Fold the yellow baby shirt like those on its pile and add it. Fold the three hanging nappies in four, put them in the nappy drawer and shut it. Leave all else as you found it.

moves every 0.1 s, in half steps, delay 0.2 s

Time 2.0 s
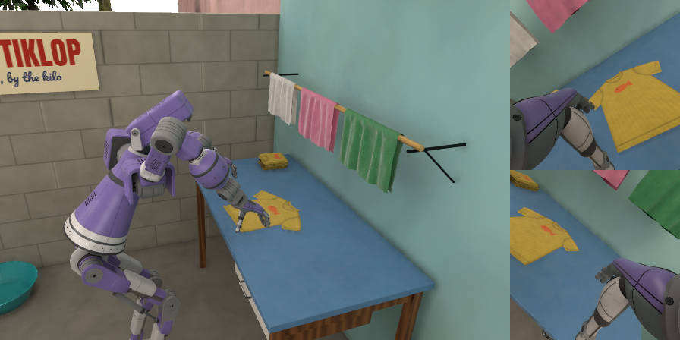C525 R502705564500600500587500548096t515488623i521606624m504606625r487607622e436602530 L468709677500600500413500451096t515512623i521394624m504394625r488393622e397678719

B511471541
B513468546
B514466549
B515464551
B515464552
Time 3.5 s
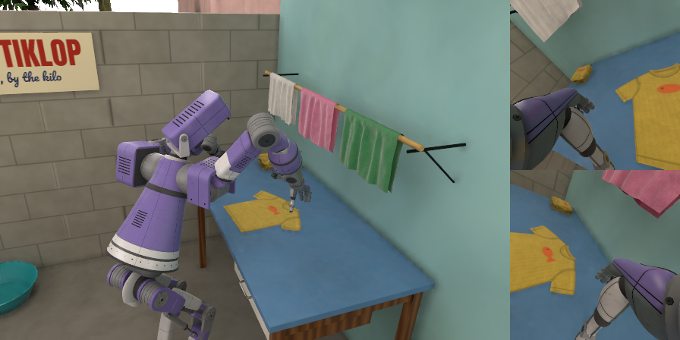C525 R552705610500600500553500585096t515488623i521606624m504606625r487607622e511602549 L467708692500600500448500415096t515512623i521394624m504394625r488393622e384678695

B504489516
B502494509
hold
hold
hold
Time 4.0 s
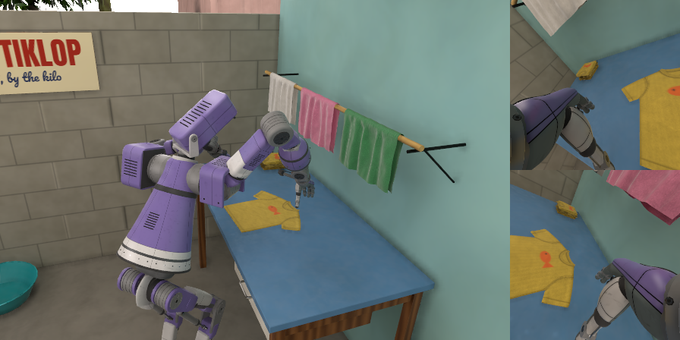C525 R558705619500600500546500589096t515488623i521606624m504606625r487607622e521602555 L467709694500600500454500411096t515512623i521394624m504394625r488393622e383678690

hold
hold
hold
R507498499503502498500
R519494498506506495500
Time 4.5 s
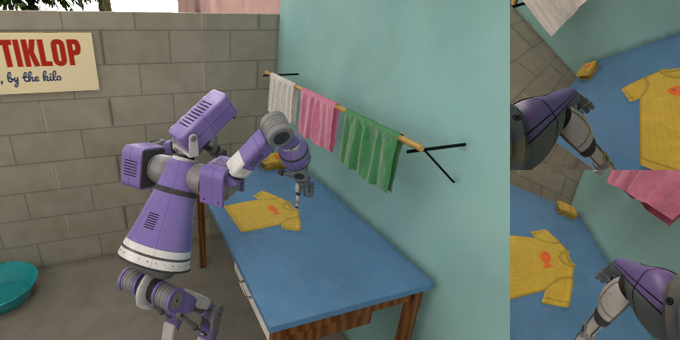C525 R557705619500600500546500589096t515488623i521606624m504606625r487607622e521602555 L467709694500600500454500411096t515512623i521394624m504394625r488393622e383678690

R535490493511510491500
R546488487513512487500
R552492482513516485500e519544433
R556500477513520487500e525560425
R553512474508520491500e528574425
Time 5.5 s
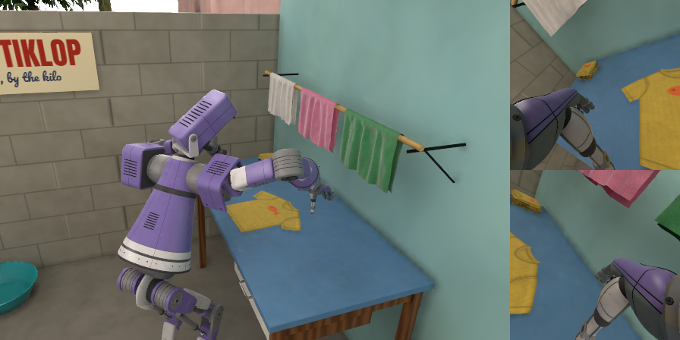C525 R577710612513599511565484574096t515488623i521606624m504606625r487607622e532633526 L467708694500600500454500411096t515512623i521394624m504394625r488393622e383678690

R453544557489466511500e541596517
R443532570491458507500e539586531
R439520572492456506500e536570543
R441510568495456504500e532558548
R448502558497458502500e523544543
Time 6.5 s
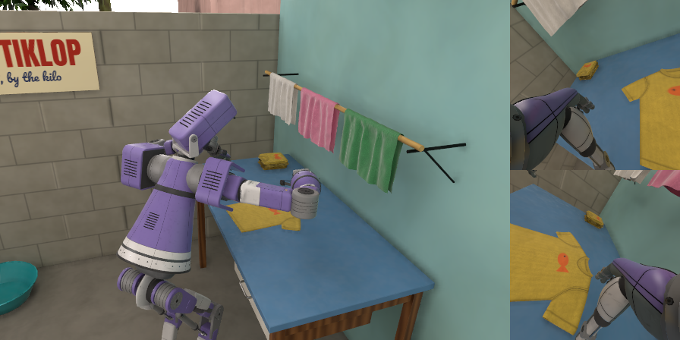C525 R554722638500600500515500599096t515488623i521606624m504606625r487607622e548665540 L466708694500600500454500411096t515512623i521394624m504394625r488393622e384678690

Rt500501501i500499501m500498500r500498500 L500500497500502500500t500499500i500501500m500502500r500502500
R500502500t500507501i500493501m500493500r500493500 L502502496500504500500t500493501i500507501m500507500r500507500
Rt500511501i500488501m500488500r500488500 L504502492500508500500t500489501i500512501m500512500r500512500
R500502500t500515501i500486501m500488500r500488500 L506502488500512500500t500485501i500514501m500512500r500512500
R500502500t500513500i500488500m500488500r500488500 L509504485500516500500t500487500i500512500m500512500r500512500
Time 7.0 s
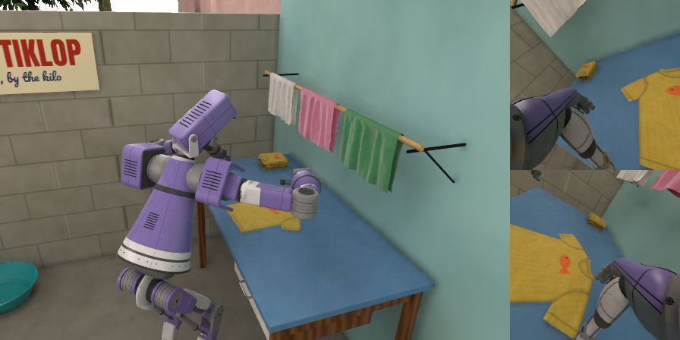C525 R554722638500600500514500599096t515491624i521602625m504603625r488603622e547665540 L467709694500600500453500412096t515509624i521398625m504397625r488396622e383678690

R500502500t500512500i500489500m500488500r500488500 L511506481500520500500t500488500i500511500m500512500r500512500
R500504500t500513500i500490500m500488500r500488500 L511506479500524500500t500487500i500511500m500512500r500512500
R500504500t500505500i500495500m500489500r500490500 L512506476500526500500t500489500i500510500m500512500r500511500
R500504500t500503500i500495500m500495500r500495500 L514508472500528500500i500503500m500501500r500505500
R500504500t500503500i500496500m500497500r500497500 L517508469499530498500t500501500i500502500m500501500
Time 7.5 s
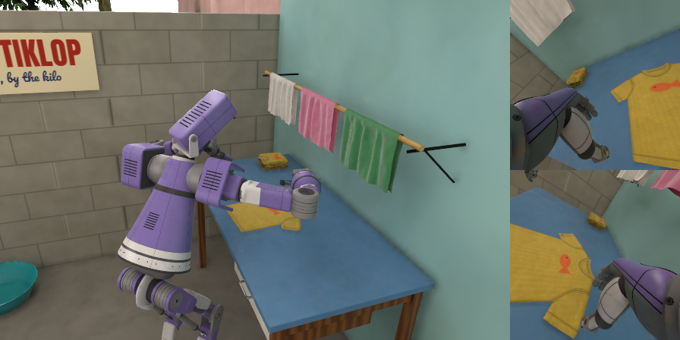C525 R554723638500600500514500599052t515514625i521581626m504581625r488581622e548665540 L469710689500600500437500422051t515486625i521420626m504419625r488419622e383679690

R500506500 L518508468499534498500t500502500m500501500r500502500
R500506500t500506499i500496499m500497499 L517508467500536500500t500489498i500508499m500506499
R500506500t500501500i500499500m500499500 L517510464500536500500t500498500i500502500m500502500e500500500
R500506500 L519510465500536500500t500494499i500504499m500502499
R500506500500502500500i500501500 L519510465500538500500t500504500i500497500m500500501
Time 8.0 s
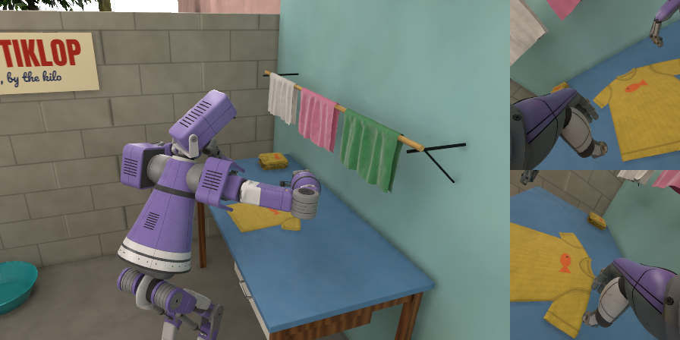C525 R554724638500600500514500599041t515519624i521575625m504575625r488577622e548666540 L474712680500600500417500445037t515478624i521427625m504425625r488424622e383681690

R500506500 L520510464499538498500t500503500
R500506500 L519510463497538500500
R500506500 L519512463498538501500
R500506500 L520512464500538500500
R500508500 L520512464500538500500
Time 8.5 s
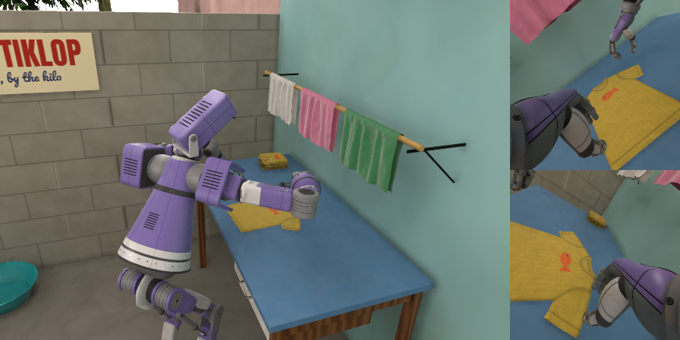C525 R554725638500600500515500599043t515517624i521576625m504576625r488577622e548666540 L478715671500600500403500474041t515481624i521425625m504425626r488424622e385682690

R500508500 L519512465499536498500
R499506498 L517512467499534498500
R499506498 L516512468500534500500
R500506500 L516512468500532500500e523500500
R500508500 L516512468500532500500
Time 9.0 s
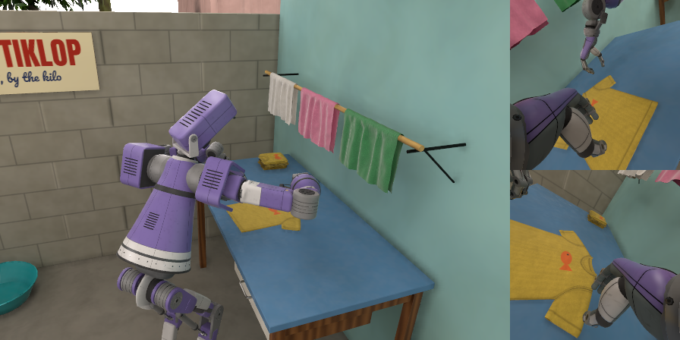C525 R554727638500600500515500599043t515517624i521576625m504576625r488577622e548666540 L484718660500600500401500511041t515481624i521425625m504425626r488424622e392684689

R500508500 L516512468500532500500
R500506500 L513512465500532500500
R500506500 L512514460499534498500
R500506500 L514514459499534498500
R500508500 L513516457500534500500
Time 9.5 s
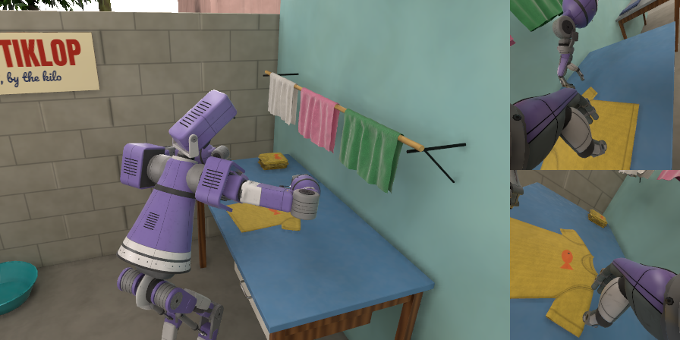C525 R554729638500600500514500599043t515517624i521576625m504576625r488577622e548667540 L488721651500600500409500541041t515481624i521425625m504425626r488424622e399686688

R500508500 L511518459500534500500
R500508500 L511518459500536500500
R500508500 L509516460500534500500
R500508500 L508518461500534500500
R500508500 L507520464500532500500
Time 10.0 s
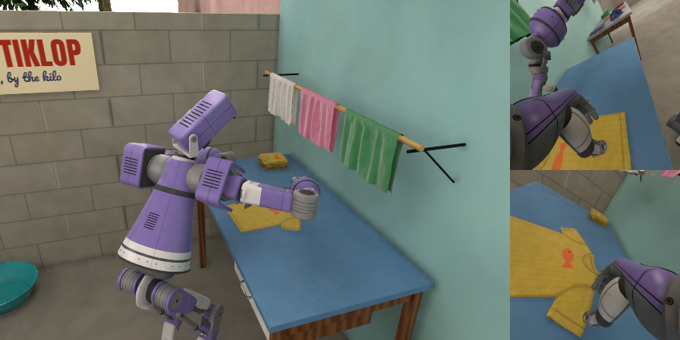C525 R554731638500600500514500599043t515517624i521576625m504576625r488577622e548667541 L491726640500600500427500568041t515481624i521425625m504425626r488424622e408689686

R500508500 L507520470500528500500
R500510500 L506518472500524500500e527504489
R500512500 L504518476500520500500
R500512500 L503520485500516500500
R500512500 L503522490500514500500
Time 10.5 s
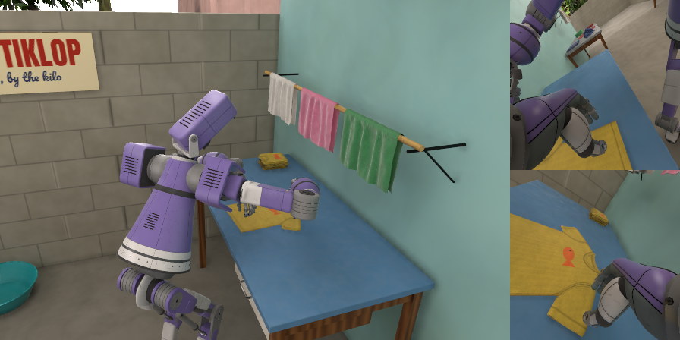C525 R554733638500600500515500599043t515517624i521576625m504576625r488577622e548668541 L492731632500600500446500584041t515481624i521425625m504425626r488424622e415691683

R500516500 L502524496500510500500
R500520500 L499526498500508500500
R500522500 L498526501500506500500
R500522500 L500526500500506500500
R500518500 L500522500
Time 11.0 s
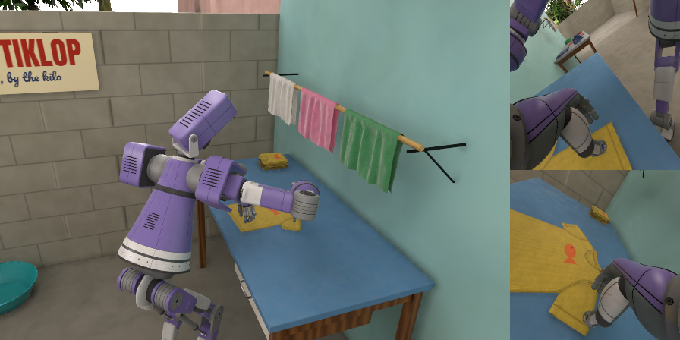C525 R554738638500600500515500599043t515517624i521576625m504576625r488577622e548669542 L493738629500600500457500590041t515481624i521425625m504425626r488424622e418695680

R500514500 L500516500500502500500
R500508500 L500508500
hold
hold
hold
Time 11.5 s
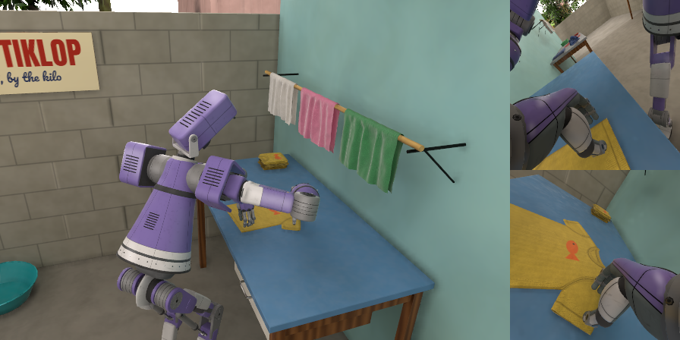C525 R554742638500600500515500599043t515517624i521576625m504576625r488577622e548670543 L493742629500600500459500591041t515481624i521425625m504425626r488424622e418697679

R500504500 L500504500
R500514500 L500512503
R500520500 L498520504
R500522500 L498522504
R500518500 L498518501
R500512500 L500512500
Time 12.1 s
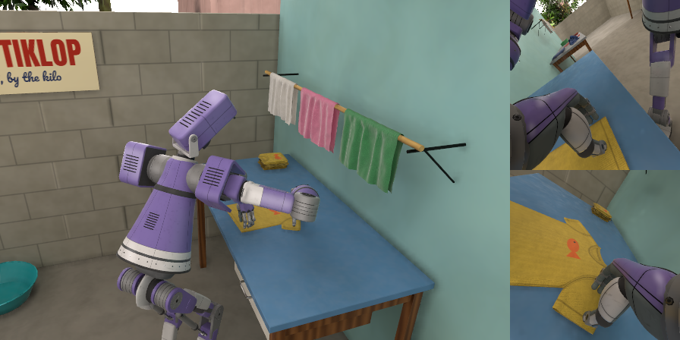C525 R554745638500600500515500599043t515517624i521576625m504576625r488577622e549672544 L493745630500600500459500591041t515481624i521425625m504425626r488424622e417698679

R500506500 L500508500
R500506500 L500506500
R500506500 L500506500
R500508500 L500506500
R500506500 L500506500
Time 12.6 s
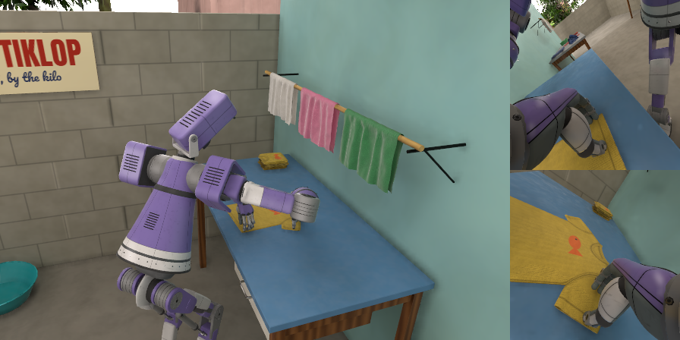C525 R554748638500600500515500599043t515517624i521576625m504576625r488577622e549673544 L493748630500600500459500591041t515481624i521425625m504425626r488424622e417700678

R500508500 L500506500
Ri500501500m500501500 L500506500
Rt500501500 L500508500
Lt500500501m500499500
R502506499
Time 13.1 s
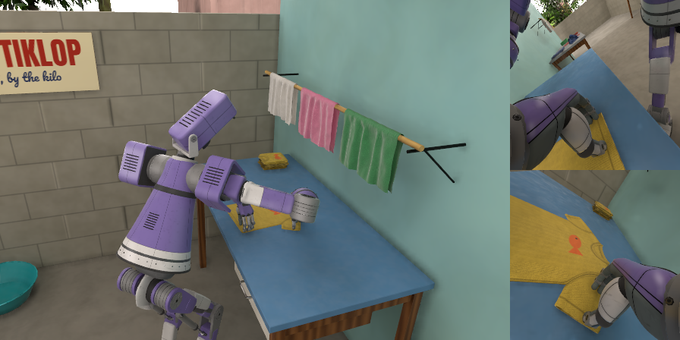C525 R554748638500600500515500599044t515517624i521576625m504576625r488577622e549673544 L493749630501600500459500591041t515482624i521425625m504425625r488424622e417700678

L500506503
R500506500t500501500i500501501
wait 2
Rt500502500i500499500r500495500 Lt500498500r500504500
Rt501514498i500492499m500497500r500493500 Lt501490499i500504500m500502500r500506500
Rt502525494i500486497m500493499 L500506500t501483496i500509499m500505499
Rt503529492i500483496m500491498r500496500 Lt502479495i500511498m500506499r500503500
Ri500487496m500491498r500495500 Lt502482495i500511498m500507499r500503500
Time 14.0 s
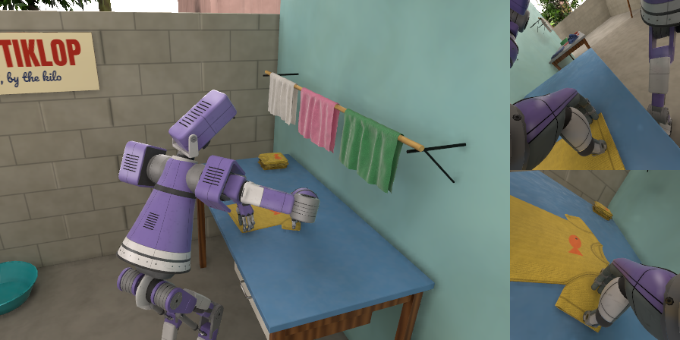C525 R554748638500600500515500599039t515521624i521574626m504575625r488572622e549673544 L493749630500600500459500591039t515479625i521426625m504425625r488428622e417700678

R499504498t500504500i500495499m500495500r500494500 Lt500493498i500506499r500504500
R500504500t499496503i500498501r500494500 L500504503t499502501i500501500r500505500
R500506500t499493503i500500501m500500501r500496500 Lt499506503i500499501m500501501r500505500
Rt499493502m500500501r500496500 L500506503t499507503i500497501
Rt499494502i500501501r500497500 Lt499506502
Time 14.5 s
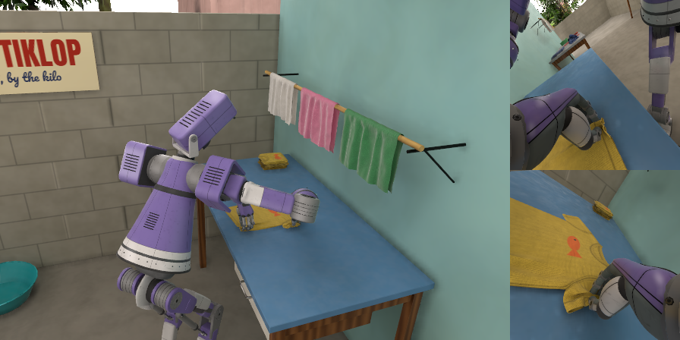C525 R554749638500600500515500599005t517541621i521559623m504564623r488563622e549673544 L493749630500600500459500591009t516460620i521438623m504434623r488435622e417700678

Rt499494502i500502501m500501501 Li500497501r500502500
Rt499495502i500503502 Lt500505501
Rt499495501r500501500 Li500497501m500499501r500501500
Rt499493501i500506501m500503501r500504500 L500506500t500506501i500496501m500498501r500497500
Rt499491501i500509501m500504501r500508500 Lt500508502i500495501m500497501r500493500
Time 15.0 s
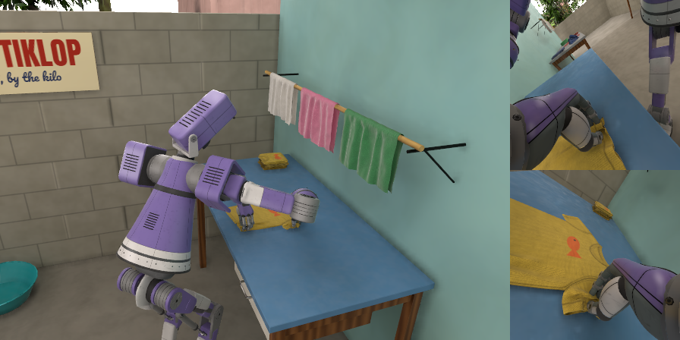C525 R554749638500600501515499599011t516535623i521559624m504564624r488560622e549673544 L493749630501600500459501591015t515466622i521437624m504435624r488438622e416700678

R500506497t500491501i500509501m500505501r500508500 Lt500508502m500496501r500493500
Rt500492502i500508502 Lt500508501i500495501m500496501
Rt500493502i500506501m500504501 L500506503t500508501i500496501m500497501
Rt500501500i500501500m500501500r500495500 Lt500501501i500498501m500499501r500504500
Rt501509498i500496499m500497499r500494500 Lt501492499i500502500m500501500r500505500
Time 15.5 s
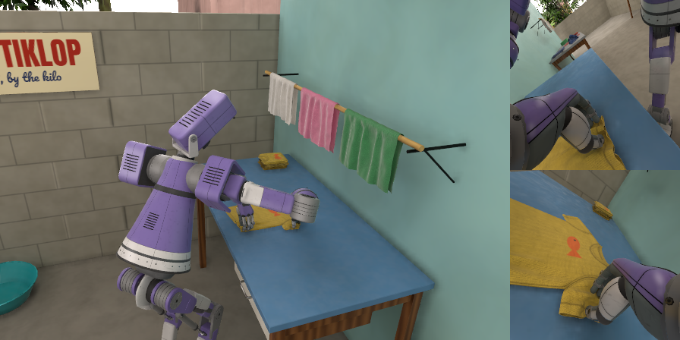C525 R554748638500600501515499599026t515526624i521567625m504568625r488569622e549673544 L493749630501600500459500591025t515472623i521433625m504432625r488431622e417700678

R500506500t501515496i500492498m500495499 Lt502483496i500507498m500504499
Rt502520494i500489497m500494499 Lt502479493i500511497m500506498
Rt502522491i500488496m500493498 Lt502480492i500512496m500506498r500501500
R500504500t502515494i500491497r500498500 Lt501488495i500508498m500504499r500502500
R500506500t501508497i500492498r500497500 Lt501495498i500505499m500502500r500502500
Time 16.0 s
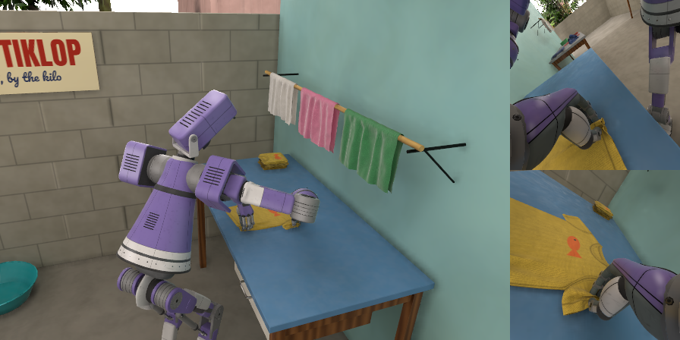C525 R554749638500600500515500599002t516544619i521559623m504562623r488563622e549673544 L493749630500600500459500591001t516455619i521440623m504437623r488436622e416700678

Rt500503499i500495499m500499500 L500504500t501498500i500504500m500501501r500502500
Rt500499501i500497500m500500501r500498500 L500506500t500502502i500502500m500500501r500502500
Rt499496502i500499500r500498500 Lt500504502i500500501r500503500
Rt500498501i500498500m500500501 Lt500503502
Rt500498501i500499500r500498500 Lt500504502i500498501m500499501r500502500
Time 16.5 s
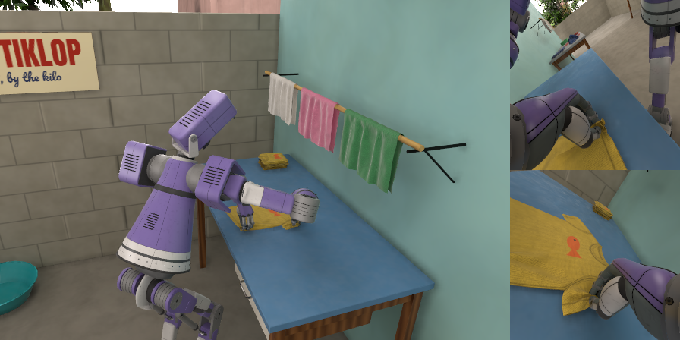C525 R554749638500600501515499599002t516542621i521558623m504561623r488559622e549673544 L493749630501600500459501591002t516458621i521441624m504439623r488440622e417700678

Rt500505499i499496500m500498501 Lt500498500i500501500m500501501
Rt501513495i499492497m500496499 Lt501491497i500505499m500503500r500501500
R500508497t502519491i499488495m500494498 Lt502483493i499510497m500505499r500501500
Rt502520491i500487495m500494498r500498500 L500506503t503479490i499512496m500506498r500502500
Rt503520490i500486495 Lt503478489i499513495m500506498
Rm501494498 Lt503478489i500514495m500506498r500502500
R500508500t502521490i499484494r500499500 Lt503477489
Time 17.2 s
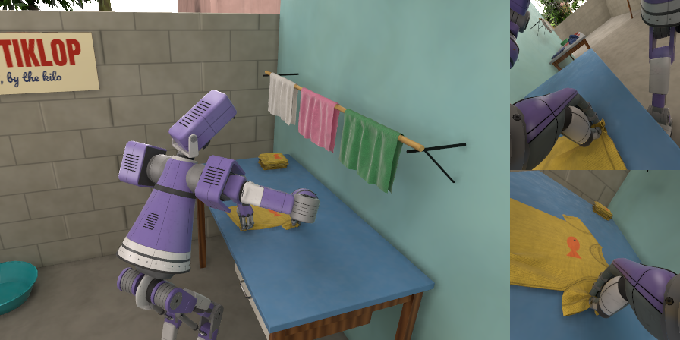C525 R554749638500600501514499599000t516544621i521558624m504558623r488557622e549673544 L493749630501600500459501591000t516456622i520442624m504442624r488442622e417701678

Rm500494498r500499500 Lt503477488i499515494
R499506498r500499500 Lt503477488m501506498r500501500
Rt502522489i498484494m500494498r500498500 Li499516494
Rm501494498 Lr500501500
Ri498483494 Lt503476488
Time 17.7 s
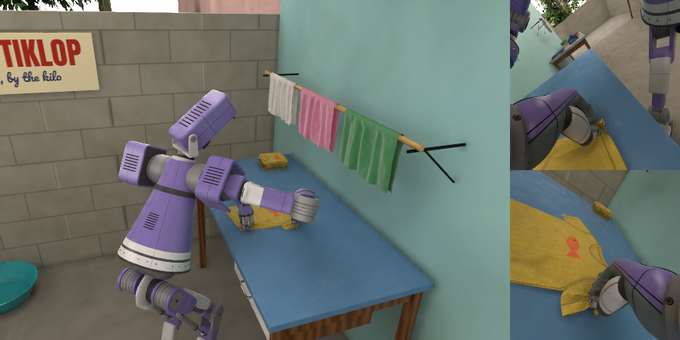C525 R554749638500600501515499599000t516545621i522557624m504556624r488555622e549673544 L493749630500600500459501591000t515456622i520442624m504444624r488445622e417700678

Rt503523488i498483493m500493497r500499500 Lr500501500
Ri498483493r500499500 L498506501m500506498
Lr500501500
Li499517493m500507497
Lt503475487
hold
Lr500501500
hold
R501504502 L498504501
R501498504 L500502503
R497488510499500498500 L500494503
R494478515i501482492 L498486504
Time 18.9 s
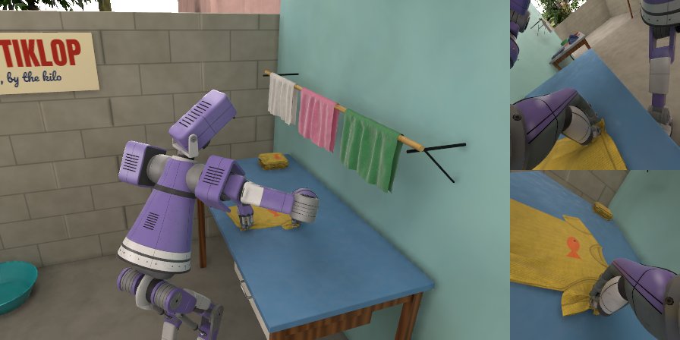C525 R553748638500600500514500599000t515544621i519557625m503555624r488553622e549673544 L493749630501600500459500591000t516456622i521442624m504445624r488447622e416700678

R492468519 L498480504
R490462520r500499500 L498476501
R492460519i495484493m501493497 L498474501
R493458518 L498472504501500502500
R494456515498498501500t503522489 L498470504
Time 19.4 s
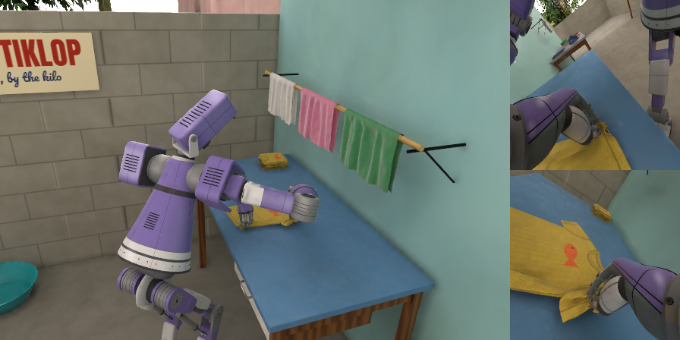C525 R552741642501600500514500599000t516546621i525555625m504555624r488552622e549673546 L492744631500600500459500591000t516455622i521442625m504445624r488447622e416698679

R495458509i500483493 L500470500
R498458504500500500500 L500470500
R500458500t505522488i500482492r500499500 L500470500498500501500
R500456500502500499500t504523488m501491496 L502466499497498500500
R500454500 L502464496
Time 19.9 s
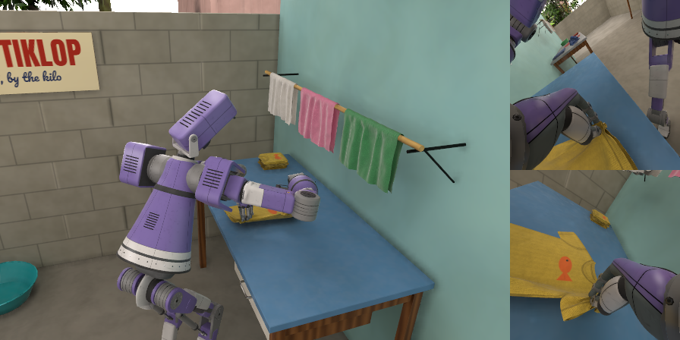C525 R551731645500600499514501599000t514546621i521556625m504556624r488552622e550672547 L492737631500600501459499591000t516455622i521442625m504445624r488447622e417695680

R500452497503500500500 L502462493496498498500
R500450497506500501500t505523488 L504462492496498498500e502480506
R500450497504500499500 L502460493496498498500
R502446496504500499500 L504458492496498498500
R502448496506500501500i499481492 L505458491493496498500
